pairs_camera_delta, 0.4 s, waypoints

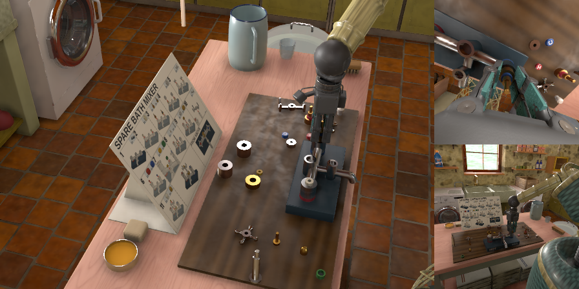R 277 -34 1487, 0 76 66, 12 -65 75, 28. Base. Camera 1925, 0 -76 -65

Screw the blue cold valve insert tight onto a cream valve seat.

position x=+0 y=+0 z=+0 rotation rx=+0.0 ry=+14.9 rz=+12.9 grip=-28 | base forward=+0 left=+0 turn_left=+0.0
